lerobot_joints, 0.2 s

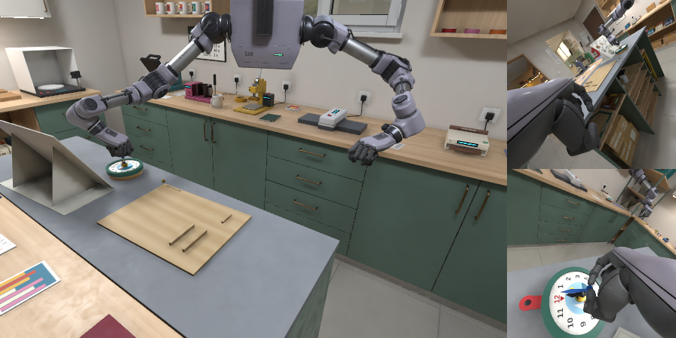R joints 20 43 61 70 -112 -116, 362 -535 959, -10 -1 -99, -24 97 1, 1, tips 15 34 109, 22 55 110, 5 45 63, -12 43 56, -28 40 51. L joints -17 67 103 120 -53 -78, 379 381 1023, 14 -31 -94, -40 85 -34, 10, tips 15 -29 108, 22 -64 109, 5 -44 74, -11 -40 66, -27 -38 59. Torso joints 775. Base. Camera 1314 148 1453, -88 -13 -46, -16 99 2
{"right_j1.pos": 20.5, "right_j2.pos": 43.2, "right_j3.pos": 60.9, "right_j4.pos": 70.3, "right_j5.pos": -112.4, "right_j6.pos": -115.6, "right_grip.pos": 1, "right_thumb_x.pos": 15.0, "right_thumb_y.pos": 33.9, "right_thumb_z.pos": 108.8, "right_index_x.pos": 21.5, "right_index_y.pos": 54.7, "right_index_z.pos": 110.2, "right_middle_x.pos": 5.0, "right_middle_y.pos": 44.6, "right_middle_z.pos": 62.9, "right_ring_x.pos": -11.8, "right_ring_y.pos": 43.3, "right_ring_z.pos": 55.9, "right_little_x.pos": -27.7, "right_little_y.pos": 40.2, "right_little_z.pos": 51.0, "left_j1.pos": -17.3, "left_j2.pos": 66.7, "left_j3.pos": 103.4, "left_j4.pos": 120.2, "left_j5.pos": -52.5, "left_j6.pos": -78.4, "left_grip.pos": 10, "left_thumb_x.pos": 15.2, "left_thumb_y.pos": -29.0, "left_thumb_z.pos": 108.4, "left_index_x.pos": 22.4, "left_index_y.pos": -63.8, "left_index_z.pos": 109.4, "left_middle_x.pos": 5.0, "left_middle_y.pos": -43.8, "left_middle_z.pos": 73.8, "left_ring_x.pos": -11.3, "left_ring_y.pos": -40.1, "left_ring_z.pos": 66.5, "left_little_x.pos": -27.0, "left_little_y.pos": -37.5, "left_little_z.pos": 59.1, "t1.pos": 774.6, "forward.pos": 0.0, "left.pos": 0.0, "turn_left.pos": 0.0}

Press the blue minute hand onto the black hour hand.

{"right_j1.pos": 20.6, "right_j2.pos": 42.1, "right_j3.pos": 62.0, "right_j4.pos": 66.4, "right_j5.pos": -113.0, "right_j6.pos": -113.8, "right_grip.pos": 0, "right_thumb_x.pos": 17.0, "right_thumb_y.pos": 38.9, "right_thumb_z.pos": 106.8, "right_index_x.pos": 21.5, "right_index_y.pos": 49.6, "right_index_z.pos": 107.1, "right_middle_x.pos": 5.0, "right_middle_y.pos": 44.6, "right_middle_z.pos": 63.9, "right_ring_x.pos": -11.8, "right_ring_y.pos": 42.3, "right_ring_z.pos": 56.9, "right_little_x.pos": -27.7, "right_little_y.pos": 40.2, "right_little_z.pos": 52.0, "left_j1.pos": -17.3, "left_j2.pos": 66.6, "left_j3.pos": 103.4, "left_j4.pos": 120.2, "left_j5.pos": -52.5, "left_j6.pos": -78.4, "left_grip.pos": 10, "left_thumb_x.pos": 15.2, "left_thumb_y.pos": -29.3, "left_thumb_z.pos": 108.5, "left_index_x.pos": 22.3, "left_index_y.pos": -63.1, "left_index_z.pos": 109.3, "left_middle_x.pos": 5.0, "left_middle_y.pos": -43.8, "left_middle_z.pos": 73.7, "left_ring_x.pos": -11.3, "left_ring_y.pos": -39.3, "left_ring_z.pos": 66.0, "left_little_x.pos": -27.0, "left_little_y.pos": -37.5, "left_little_z.pos": 59.0, "t1.pos": 774.6, "forward.pos": 0.1, "left.pos": -0.1, "turn_left.pos": 0.0}
